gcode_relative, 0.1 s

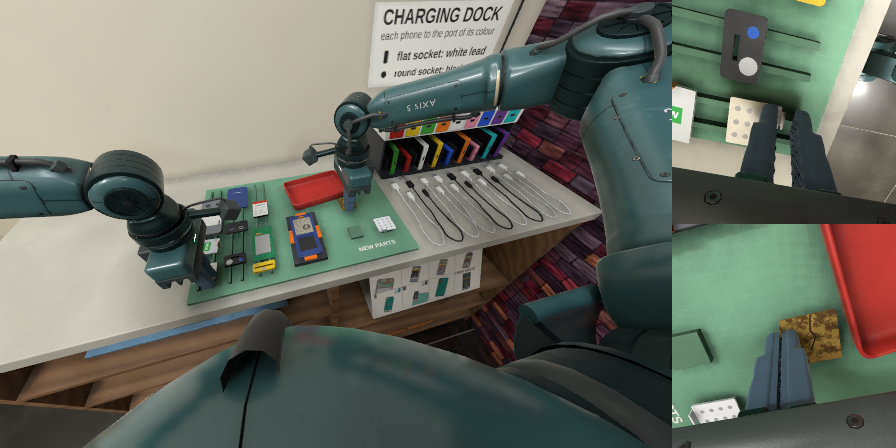R 485 -155 27, 0 1 -100, 100 2 0, 0. L 362 151 30, 0 0 -100, -100 -1 0, 12. Base. Head -15 47. Camera 106 -21 394, 65 -18 -74, -26 -97 0

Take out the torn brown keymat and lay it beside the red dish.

T1 G91 G1 X0.2 Y-0.4 Z-0.6 A0.0 B0.0 C0.0 S10.3
